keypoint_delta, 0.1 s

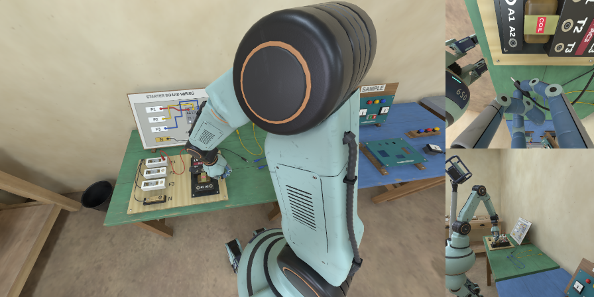R -2 601 300, 28 96 5, 34 -14 93, 17, tips 0 28 102, 11 4 144, -10 2 143. Base. Head -20 53. Camera 718, 0 80 60, 100 0 0

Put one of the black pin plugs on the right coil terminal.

R483497475516496534508495505t500500499i488498493m512500495 B500500500
